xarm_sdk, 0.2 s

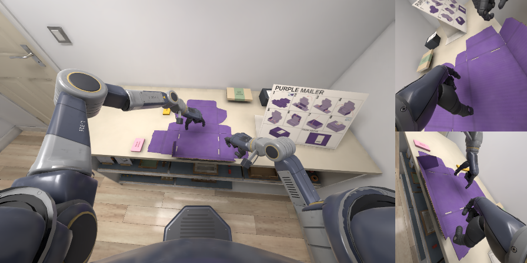R 403 -166 92, 7 5 -100, 81 58 9, 18, tips 17 24 106, 17 70 107, 7 43 74, -10 40 65, -22 39 59. L 571 12 61, 0 0 -100, -24 97 0, 57, tips 15 3 124, 15 -95 125, 6 -44 75, -10 -40 66, -22 -40 59. Base. Head 0 54. Camera 107 -1 653, 59 0 -81, 0 -100 0
right.set_servo_cartesian([403.2, -166.2, 91.7, 174.8, 0.0, 125.9])
right.set_gripper_position(156)
right.move_thumb(16.8, 24.1, 106.4)
right.move_index(16.9, 70.0, 107.2)
right.move_middle(6.7, 43.4, 73.9)
right.move_ring(-9.8, 40.0, 65.5)
right.move_little(-21.7, 39.1, 59.0)
left.set_servo_cartesian([571.3, 12.3, 61.2, 180.0, -0.2, -165.8])
left.set_gripper_position(506)
left.move_thumb(15.1, 2.6, 124.3)
left.move_index(14.8, -95.5, 125.2)
left.move_middle(6.0, -43.6, 74.5)
left.move_ring(-9.8, -40.3, 66.0)
left.move_little(-21.5, -39.6, 59.4)
base.move(0.0, 0.0, 0.0)
head.move(0.0, 53.9)

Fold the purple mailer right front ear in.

right.set_servo_cartesian([377.1, -169.8, 77.3, 174.8, -0.1, 121.4])
right.set_gripper_position(160)
right.move_thumb(16.8, 23.7, 106.4)
right.move_index(16.9, 71.0, 107.6)
right.move_middle(6.1, 43.3, 74.1)
right.move_ring(-9.8, 39.9, 65.5)
right.move_little(-21.5, 39.1, 59.1)
left.set_servo_cartesian([572.2, 10.8, 32.5, 180.3, 0.1, -165.8])
left.set_gripper_position(502)
left.move_thumb(14.5, 2.8, 124.5)
left.move_index(14.4, -95.9, 125.2)
left.move_middle(6.5, -43.6, 74.4)
left.move_ring(-10.7, -39.9, 66.2)
left.move_little(-21.2, -39.8, 59.7)
head.move(0.1, 53.8)
